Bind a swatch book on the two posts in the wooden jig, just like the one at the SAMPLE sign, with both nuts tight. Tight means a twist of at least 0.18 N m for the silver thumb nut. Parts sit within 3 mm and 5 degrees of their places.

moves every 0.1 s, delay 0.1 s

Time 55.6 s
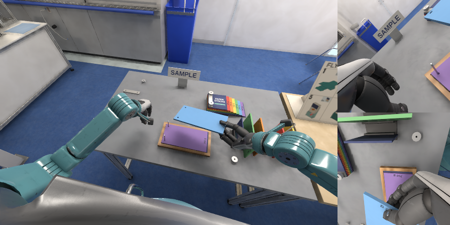C553 R545617320440509580497599486001t515537623i521552623m505553625e617582229 L471634341500600500478500403030t515475625i521431625m504431626e412606271

R478525508508491496500
R484523505
R490518502501499499500
R495511501
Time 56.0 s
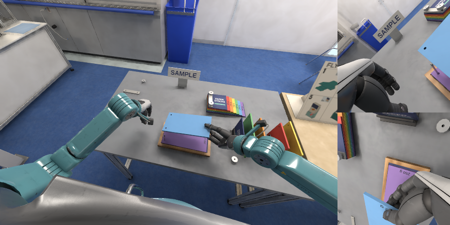C553 R535627323430504571505600499001t516537623i521552623m505552624e610590233 L471634341500600500478500403030t515475625i521431625m504431626e412606271

hold
hold
hold
R500503500502498502500
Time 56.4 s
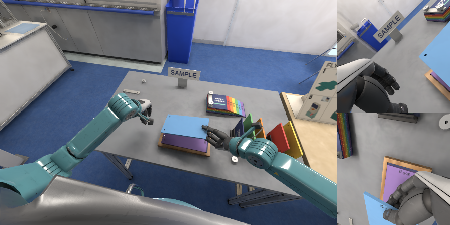C553 R534630323430504571505600499001t516537623i521552623m505552624e608591233 L471634341500600500478500403030t515475625i521431625m504431626e412606271

R501507500505495503500
R501510500506494503500e506492505
R502509500506495503500
R502505500504497502500
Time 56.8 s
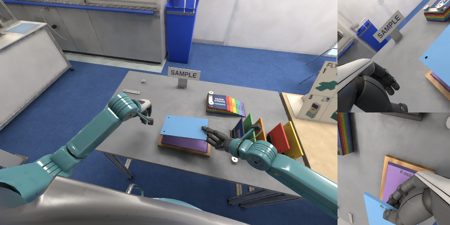C553 R534632323426498567502600505001t516537623i521552623m505552624e610590234 L471634341500600500478500403030t515475625i521431625m504431626e412606271

hold
hold
R500505500
R500509500501501501500
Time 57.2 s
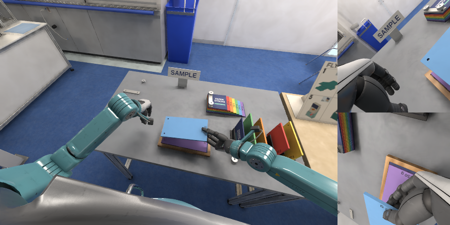C553 R534634323424495565500600508001t516537623i521552623m505552624e611588235 L471634341500600500478500403030t515475625i521431625m504431626e412606271

R500509500
R500506500t503524490i499491496
R500505500
R500505500
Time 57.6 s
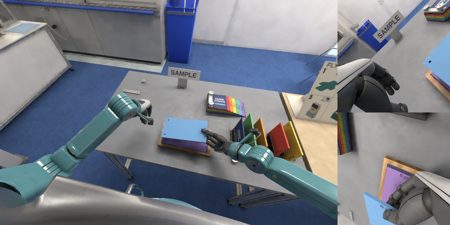C553 R534637323425494566500600509001t516537624i521552623m505552624e609590235 L471634341500600500478500403030t515475625i521431625m504431626e412606271

R500506500
R500508500
R500509500
R500509500
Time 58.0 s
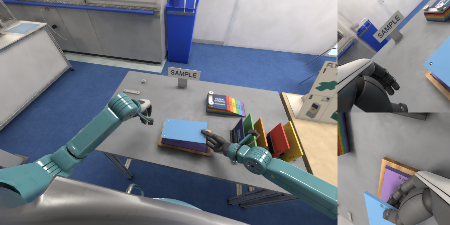C553 R534640323425494566500600509000t516537624i521552623m505552624e609590235 L471634341500600500478500403030t515475625i521431625m504431626e412606271

R500508500
R500507500
R500505500
hold
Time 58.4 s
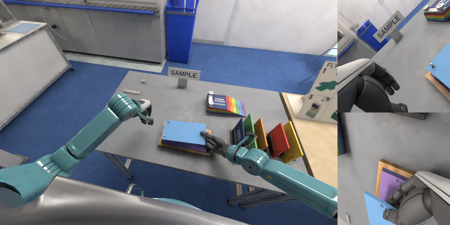C553 R534643323425494566500600509000t516537624i521552623m505552624e608591236 L471634341500600500478500403030t515475625i521431625m504431626e412606271

hold
hold
R499501500493500493500t501512496i499495498m500495498
R499502500486501485500t501500500i500499500m500499500
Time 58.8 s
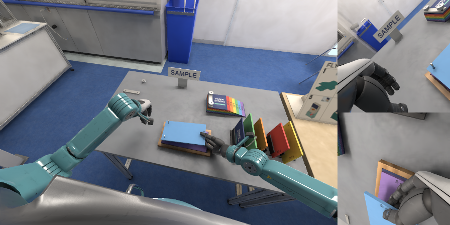C553 R534644323425495566501600508001t516537624i521552623m505552624e608591236 L471634341500600500478500403030t515475625i521431625m504431626e412606271

R499503500482502479500t500499500i500501500m500501500
R500504502480502477500t500499500i500502500m500502500e489499526
R504504502482502479500t500499500i500502500m500502500e490495531
R509504500485502482500
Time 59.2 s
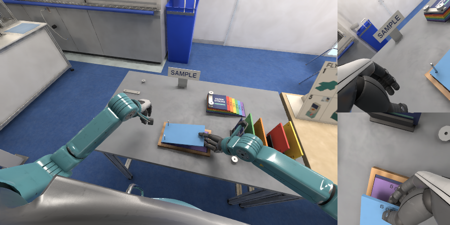C553 R534647323431534563530594482005t516535624i521555624m506555625e604593241 L471634341500600500478500403030t515475625i521431625m504431626e412606271

R516505497491501489500i500501500m500501499
R521503495496502497500t500498500i500502500m500502499
R520500487497506505500t500495500i500507501m500508500
R515495478496512511500t499496500m499508500
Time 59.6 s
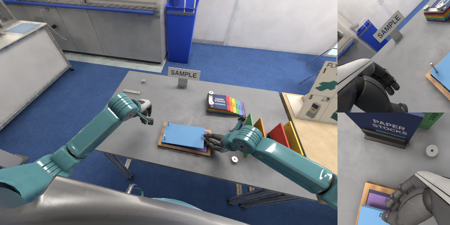C553 R542649321438549561539587470008t516533624i521556624m506557625e604590246 L471634341500600500478500403030t515475625i521431625m504431626e412606271

R511491470495518516500
R510489467494521519500i500503500m499503500
R512491471493523521500i500502500
R514494479493523521500
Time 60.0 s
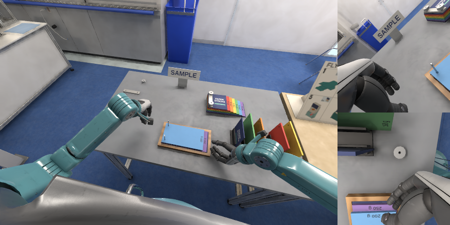C553 R547645310445540573508590457018t515530624i521563625m505564625e611588233 L471634341500600500478500403030t515475625i521431625m504431626e412606271

R516497486493523521500i500501501
R518499490493523521500
R519501492493524521500
R519501493493524521500
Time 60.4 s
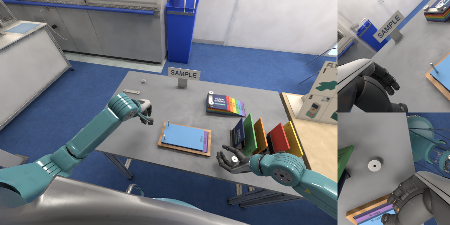C553 R555643304461534586465580452019t515530624i521565626m504564625e617584220 L471634341500600500478500403030t515475625i521431625m504431626e412606271

R519500493493523521500
R519500493493523521500
R518500493492524521500
R518500493492524521500
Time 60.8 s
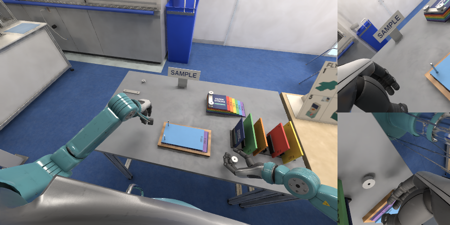C553 R563644301482535592428559464019t515530624i521564626m504564625e619580212 L471634341500600500478500403030t515475625i521431625m504431626e412606271

R519499493493523520500
R519499494493523520500
R518499494493524520500
R518499494493524520500
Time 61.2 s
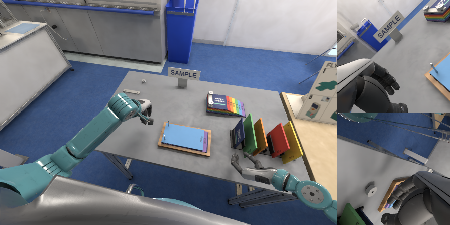C553 R572643299503543590405530488019t515530624i521564626m504564625e621576206 L471634341500600500478500403030t515475625i521431625m504431626e412606271

R517499495494522519500
R515499496495519517500
R511499497496514512500
R507499498497509508500
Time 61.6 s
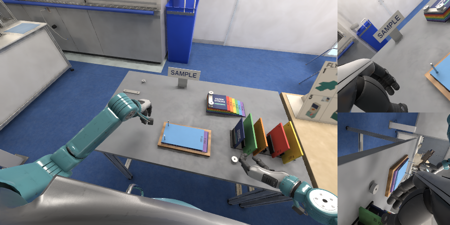C553 R580643296516554583401504517019t515530624i521564626m504564625e617578197 L471634341500600500478500403030t515475625i521431625m504431626e412606271

R503500499499504504500
hold
hold
hold
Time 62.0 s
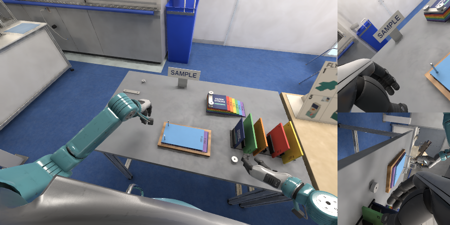C553 R581644296518556581402500522019t515530624i521564626m504564625e616579194 L471634341500600500478500403030t515475625i521431625m504431626e412606271

R502501507i500498499m500501500
R503502514t500506499i500494499m500499500
R504503520t500501501i500498500
R505503523t500505499i500497499
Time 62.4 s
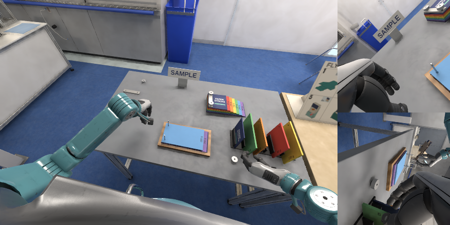C553 R582644299518556581402500522016t515532624i521561625m504564625e616580197 L471634341500600500478500403030t515475625i521431625m504431626e412606271

R505503521t501513496i500492497m500495499
R503503515t500502500i500499500m500496500
R501502508t500500501i500499501
Rt500493502i500505502m500497501
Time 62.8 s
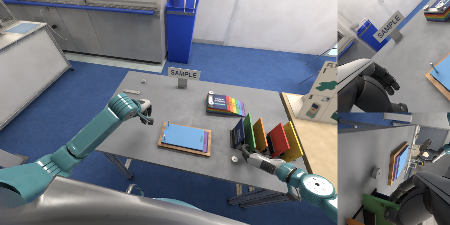C553 R584645307518556581402500522006t515538623i521558624m504560624e617582204 L471634341500600500478500403030t515475625i521431625m504431626e412606271

Rt500495501i500504501m500496501
hold
Rm500495500
Rm500494500
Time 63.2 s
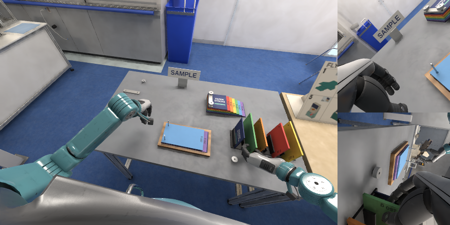C553 R584645308518556581402500522012t515532624i521562626m504556626e617582205 L471634341500600500478500403030t515475625i521431625m504431626e412606271

hold
Rt501511497i500492498m500498498
Rt502521493i499485495m500496496
R501500500t503528489i499482493m500493495
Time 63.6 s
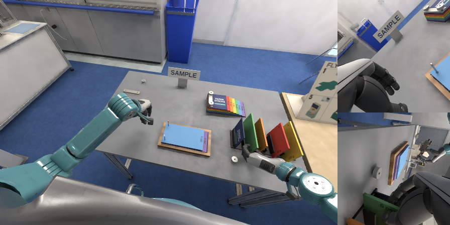C553 R584645307518556581402500522005t516535624i521559625m504553625e617582205 L471634341500600500478500403030t515475625i521431625m504431626e412606271

Rt502522491m500490495
R499498500499500500500m501489494
R499493501496500501500
R499489501493500502500
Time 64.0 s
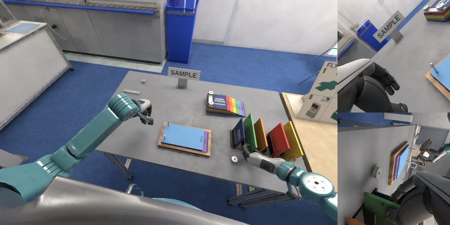C553 R583645308518557580402500522000t515539623i521554623m504554625e617582205 L471634341500600500478500403030t515475625i521431625m504431626e412606271

R498488502492500502500
R500489501493500501500
R500490500493500502500
R499491500493500502500
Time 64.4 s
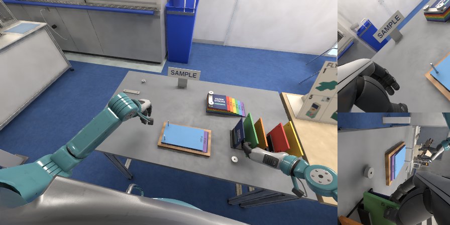C553 R583641308517565574402500522000t516539623i521554623m506554625e625568215 L471634341500600500478500403030t515475625i521431625m504431626e412606271

R500491500493500502500
R500490500494500501500
R500490500493500501500
R500489501492500502500
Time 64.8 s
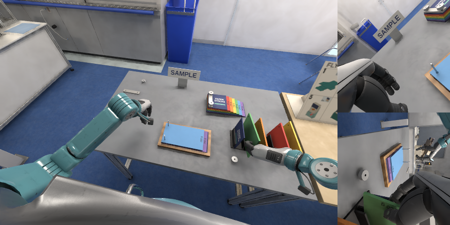C553 R583637308515572567402500522000t516539623i521554623m506554625e628557223 L470634341500600500478500403030t515475625i521431625m504431626e412606271

R501487501490500502500
R501487501489500502500
R502486502489500502500
R501486502488500503500e499483509
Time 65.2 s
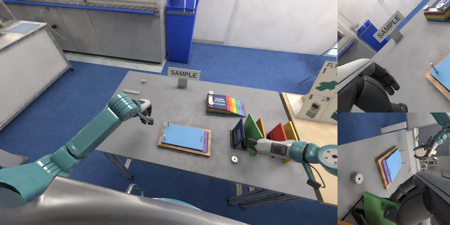C553 R583632307513582556402500522000t516539623i521554623m506554625e629546230 L471634341500600500478500403030t515475625i521431625m504431626e412606271

R502481503483500504500e498485510
R502476504477500505500e497488512
R501470505475500505500e497490512
R500464504478500504500e497494510
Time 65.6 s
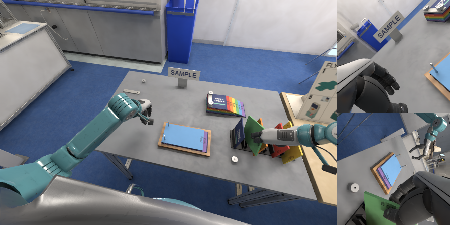C553 R584624308507594532402500522000t516539623i521554623m506554625e629539235 L470634341500600500478500403030t515475625i521431625m504431626e412606271

R500454502487500503500e500491500
R500445501495500501500e502488490
R498441500500498499500e502485487
R495446500504495497500
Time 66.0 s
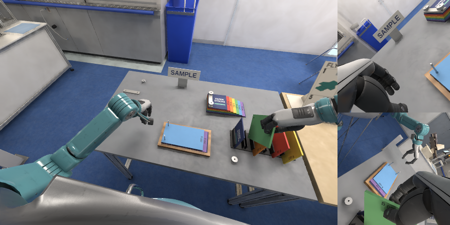C553 R584604308504599516402500522000t516539623i521554623m506554625e628535235 L471634341500600500478500403030t515475625i521431625m504431626e412606271

R490467502509489494500
R485488503513484491500
R482501503515482489500
R483504503516482489500
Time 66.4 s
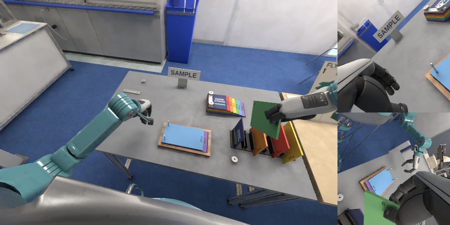C553 R579592309510595531400509505000t516539623i521554623m506554625e628531233 L471634341500600500478500403030t515475625i521431625m504431626e412606271

R483506502516481490500
R483506502516481490500
R484506502516481490500
R484507502515482490500
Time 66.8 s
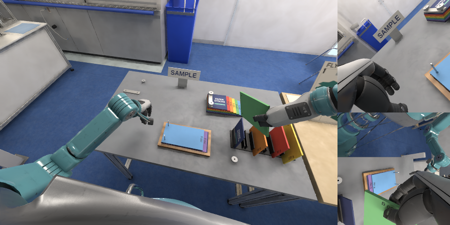C553 R572594311512583555405526482000t516539623i521554623m506554625e628531235 L470634341500600500478500403030t515475625i521431625m504431626e412606271

R484507502515482489500e498497507
R484507503516482489500
R484508504516482490500
R484510503516481490500
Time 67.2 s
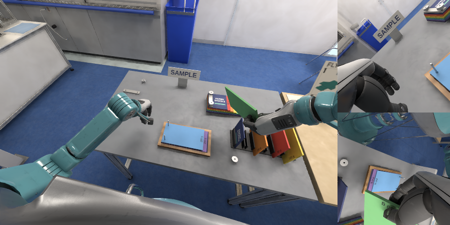C553 R565596313506566575418546466000t516539623i521554623m506554625e627530238 L471634341500600500478500403030t515475625i521431625m504431626e412606271

R484511503515481489500
R484511503515482489500
R483512504516482490500
R484514504516482490500
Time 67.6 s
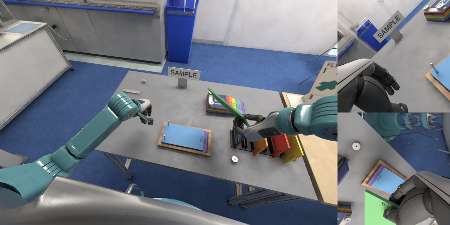C553 R558600315493548587437566459000t516539623i521554623m506554625e626532243 L471634341500600500478500403030t515475625i521431625m504431626e412605271

R484515505516482490500
R483516505516482490500
R483517506516481489500e495524510
R483518506515481489500e495529507
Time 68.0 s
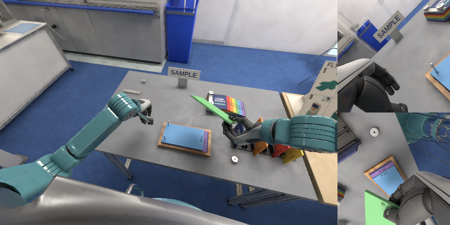C553 R550606318474529592460583462000t516539623i521554623m506554625e624539248 L470634341500600500478500403030t515475625i521431625m504431626e412606271

R483519506515482489500e495531505
R483520506516482490500e494531504
R483520507516482490500e493531503
R483519507516482490500e492529502
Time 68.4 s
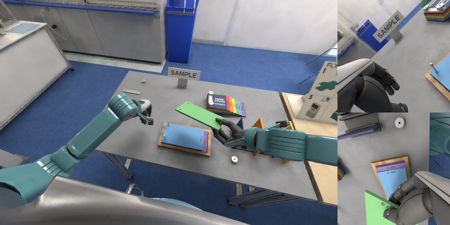C553 R541614320453515587483595475000t516538623i521554623m506554625e622552251 L471634341500600500478500403030t515475625i521431625m504431626e412605271

R483519507516482490500e491527502
R484519506514483490500e490526502
R484522506511487492500e489528501
R485523506508492495500e487529500
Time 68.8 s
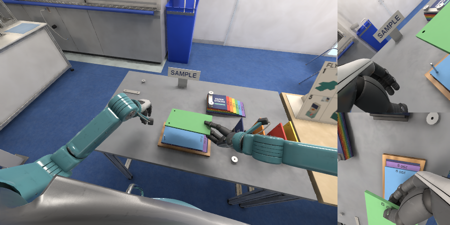C553 R533622323434506575501600493000t516538623i521554623m506553624e618563253 L471634341500600500478500403030t515475625i521431625m504431626e412606271

R488522504504496498500e488527498
R491517502e491521497
R496510500
R499503500
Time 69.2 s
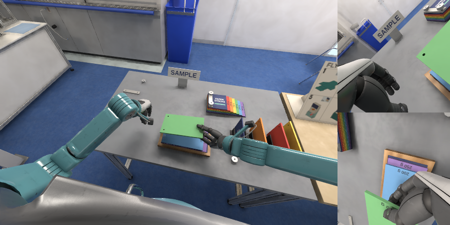C553 R528630324430504571505600499000t516538623i521554623m506553624e613574252 L471634341500600500478500403030t515475625i521431625m504431626e412606271

hold
hold
R500501500501500500500
R500505500503499499500e497512491
R501510500505499499500e495522483
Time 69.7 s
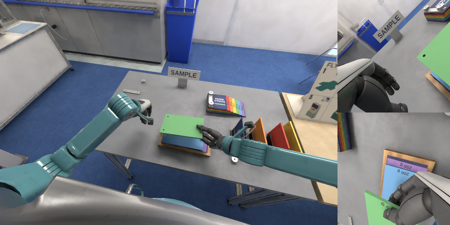C553 R528631324430504571505600499000t516538623i521554623m506553624e612575252 L471634341500600500478500403030t515475625i521431625m504431626e412606271

R501513500506499499500e493526479
R502513499506499498500e492524479
R502508499e495515486
R502503500502500500500
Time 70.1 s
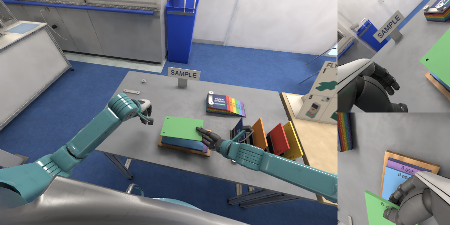C553 R528636324429500570507599507000t516538623i521554623m506553624e609585245 L471634341500600500478500403030t515475625i521431625m504431626e412606271

hold
R500499500
hold
hold
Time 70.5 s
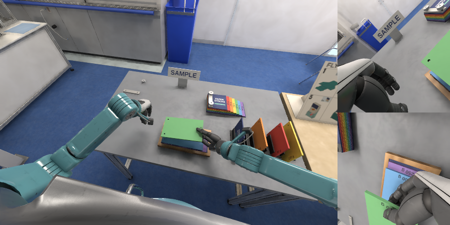C553 R529636324428499570507599509000t516538623i521554623m506553624e609586243 L471634341500600500478500403030t515475625i521431625m504431626e412606271

R500503500
R500505500501501500500
R500505500
R500504500e497506495
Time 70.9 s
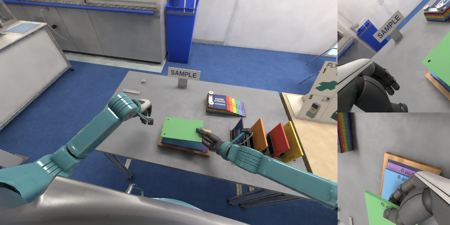C553 R529638324429499570508599509000t516538623i521554623m506553624e608587242 L471634341500600500478500403030t515475625i521431625m504431626e412606271

R500504500e497505496
R499504500e497505496
R499505500e496506496
R500507500t501521491m499490496e496506496
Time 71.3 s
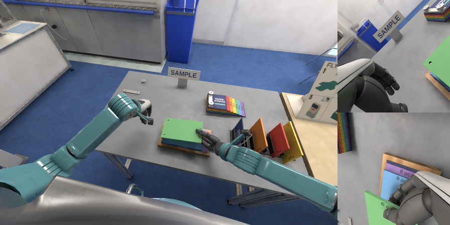C553 R529639324429499570508599509000t516538623i521554623m506553624e607590240 L471634341500600500478500403030t515475625i521431625m504431626e412606271

R500508500e496505497
R500507500e496505497
R500504500e498503498
Rm501492496e499501499
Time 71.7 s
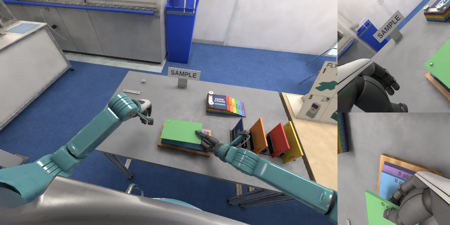C553 R529642324429499571508599510000t516538623i521554623m504553625e605592239 L471634341500600500478500403030t515475625i521431625m504431626e412606271

hold
hold
R500501500493501493500t500516494i500492497m500493497e499500506
R500502501485502486500t500506498i500497499m500498499
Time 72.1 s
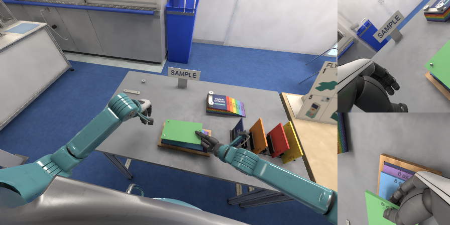C553 R529643324429500571509599508000t516538623i521554623m505553625e605592239 L471634341500600500478500403030t515475625i521431625m504431626e412606271

R499503501480503481500t500499500i500501500m500501500
R500504501479504479500t500499500i500501500
R505504500482503482500t500498500i500502500m500502500
R512504499487502486500
